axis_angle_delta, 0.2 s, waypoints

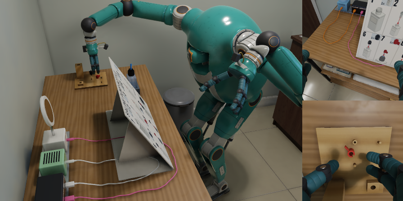R 561 -336 867, 0 4 -100, 24 97 4, 42, tips 0 -30 145, 12 29 147, -12 29 147. L 393 434 1056, 79 4 -61, 3 -100 -3, 126, tips 0 75 145, 12 -74 147, -12 -74 147. Base. Camera 932 1006 1542, -39 -74 -55, -88 47 -2

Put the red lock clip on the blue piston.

right position: 0.1 -0.3 -0.5; rotation: 0.09 -0.11 0.99 1.8; thumb: 0.0 0.0 0.0; index: 0.0 0.0 0.0; middle: 0.0 0.1 0.0
left position: 0.0 0.0 0.0
base: 0.0 0.0 0.0
